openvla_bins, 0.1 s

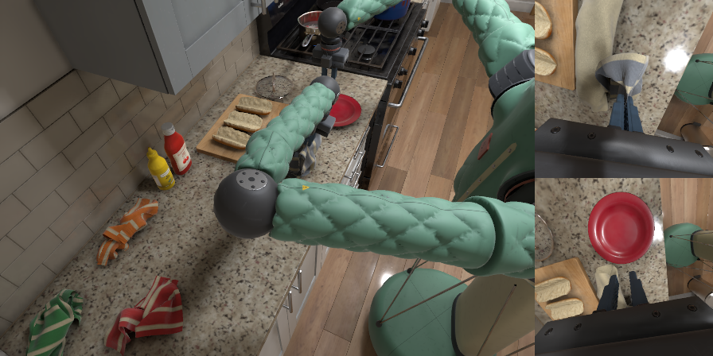R 218 -345 1223, 9 64 76, 88 31 -36, 20. L 133 -120 1124, -11 56 82, 88 44 -19, 3. Base. Camera 1366, -8 -64 -76

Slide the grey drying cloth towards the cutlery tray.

128 128 128 128 128 128 46 133 133 129 131 124 130 0 128 128 128
